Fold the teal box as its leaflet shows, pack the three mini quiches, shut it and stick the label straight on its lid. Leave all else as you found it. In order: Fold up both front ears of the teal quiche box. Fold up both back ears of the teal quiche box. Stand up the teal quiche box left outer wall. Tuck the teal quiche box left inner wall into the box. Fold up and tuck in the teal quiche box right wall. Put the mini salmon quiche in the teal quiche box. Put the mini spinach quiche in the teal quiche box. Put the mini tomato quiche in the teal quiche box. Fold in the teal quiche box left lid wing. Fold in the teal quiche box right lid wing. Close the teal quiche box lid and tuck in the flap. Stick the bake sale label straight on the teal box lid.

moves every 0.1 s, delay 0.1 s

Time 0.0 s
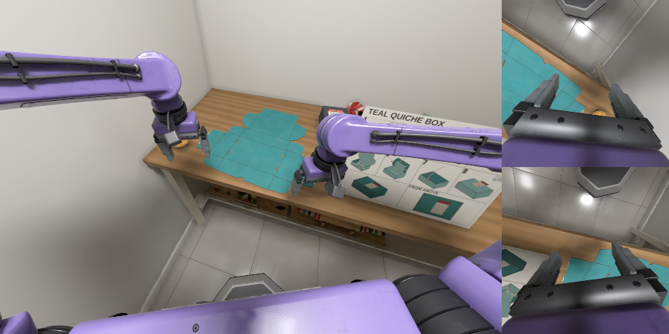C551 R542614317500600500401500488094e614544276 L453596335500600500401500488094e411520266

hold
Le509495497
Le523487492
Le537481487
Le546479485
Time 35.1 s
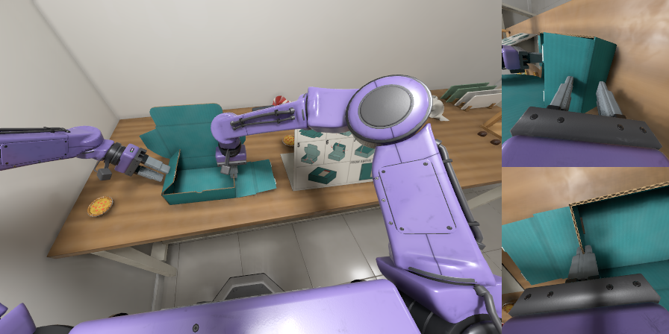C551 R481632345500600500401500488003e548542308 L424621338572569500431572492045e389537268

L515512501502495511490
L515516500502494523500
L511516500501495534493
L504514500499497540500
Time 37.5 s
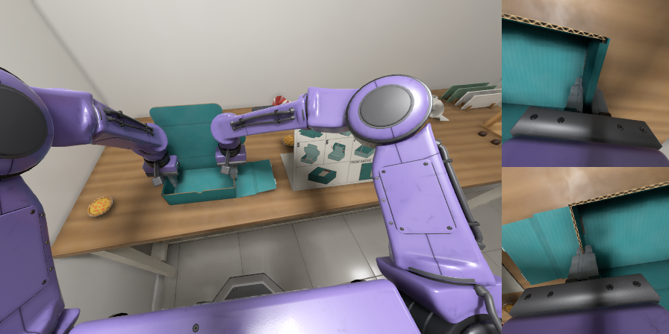C551 R481632345500600500401500488003e548542308 L424637338495600499401495487014e439523279

L502504501500500496497
L501506501500500499497
L500509501
L500511501
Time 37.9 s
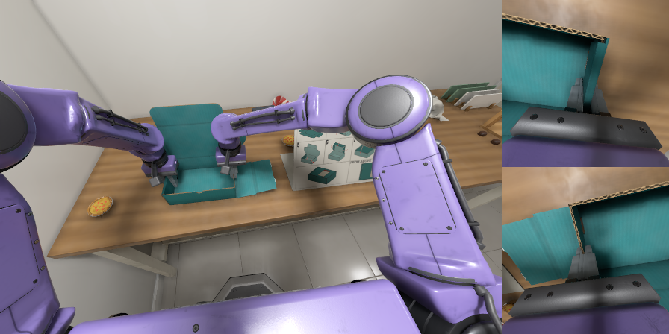C551 R481632345500600500401500488003e548542308 L424637338499600500401499487014e434523279

L500511500
L500511500
L500509500
L500504500
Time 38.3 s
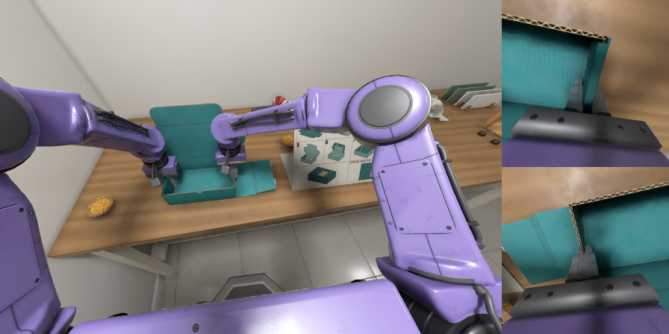C551 R481632345500600500401500488003e548542308 L424638338499600501401499487014e434524280

L500500500
L500499500
hold
hold
hold
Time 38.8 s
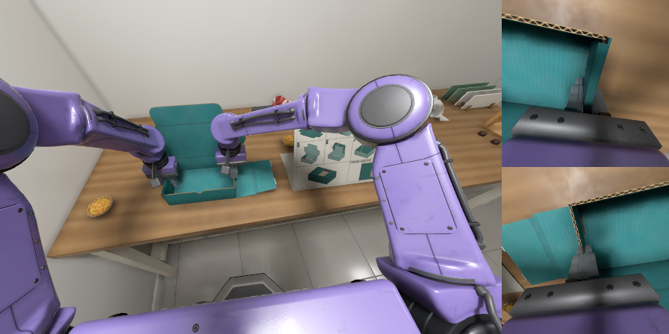C551 R481632345500600500401500488003e548542308 L425638337499600501401499487014e434523279

hold
L501497501499500500516
L502493501499500499500
L502480501
L501465501e504486482
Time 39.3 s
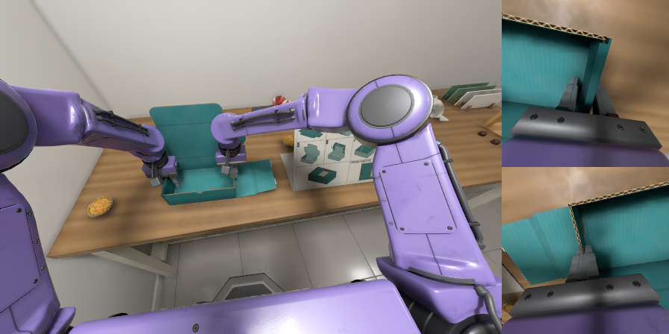C551 R481632345500600500401500488003e548542307 L425637337499600500401499487030e434523279

L500452501
L500447500
L500459500500500504500
L501476500499500507470
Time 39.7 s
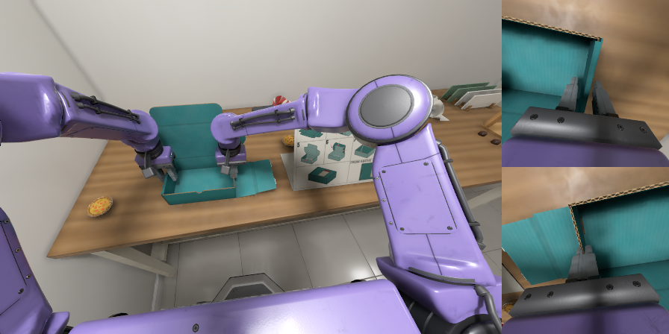C551 R481632345500600500401500488003e548542308 L425625338500600500401500487030e435518272

L501492501498500510500
L501502501498500510500
L500509501
L500515501
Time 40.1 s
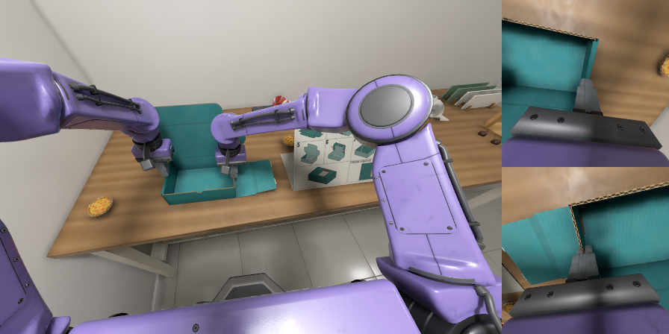C551 R481632345500600500401500488003e548542308 L425619337492600499401492487000e441517270

L500519501500500502500
L500520500
L500518500
L499515500
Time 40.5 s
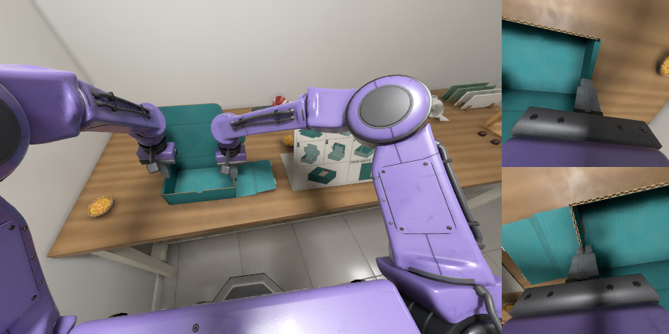C551 R481632345500600500401500488003e547542308 L425622338488599499402488487000e444518272

L499505500499499497500
L499495500500499495530
L498492500500499490500
L496494500501500488500
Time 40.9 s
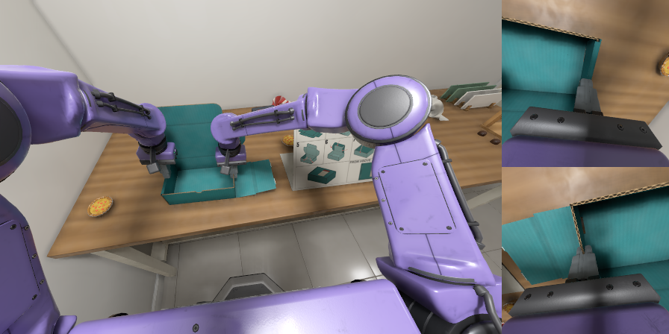C551 R481632345500600500401500488003e547542308 L425622338489599499401489487008e443518272

L497501501501500490500
L499512501
L500523501
L500527501
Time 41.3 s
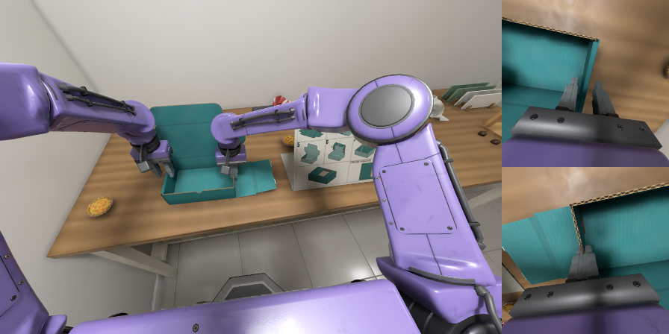C551 R481632345500600500401500488003e548542308 L425621338499600500401499487030e436517271

L500522500
L500514500
hold
hold
